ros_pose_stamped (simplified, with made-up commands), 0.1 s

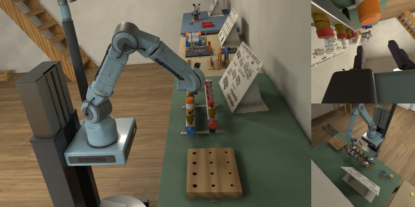R 514 131 1015, -1 83 -56, -100 0 1, 54. Base. Camera 536 -1172 1591, -15 89 -44, 99 11 -11
pose: {position: {x: 0.5144, y: 0.1314, z: 1.0145}, orientation: {x: -0.624, y: 0.627, z: 0.335, w: 0.325}}
gripper: {position: 0.0536}
base: {forward: 0.0000, left: 0.0000, turn_left: 0.000}

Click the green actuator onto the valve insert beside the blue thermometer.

pose: {position: {x: 0.5145, y: 0.1314, z: 1.0144}, orientation: {x: -0.624, y: 0.627, z: 0.335, w: 0.325}}
base: {forward: 0.0000, left: 0.0113, turn_left: 0.000}
